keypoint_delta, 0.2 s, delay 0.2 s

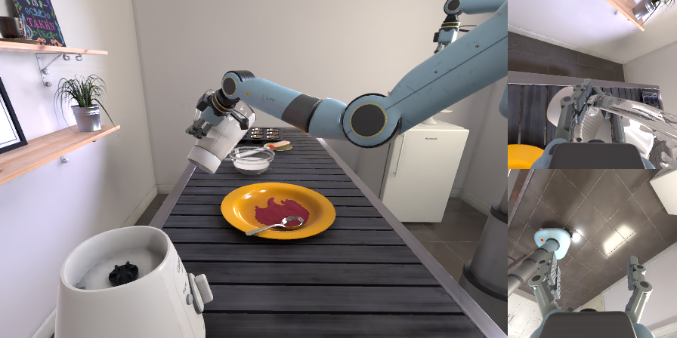R 797 1 1229, 0 100 0, 71 0 71, 104. L -177 189 789, -62 62 48, 9 -55 83, 1. Camera 374, 1 36 93, 100 -1 0

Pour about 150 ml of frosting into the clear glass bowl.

R502500499499499500499500500 L501493499502505499503500506
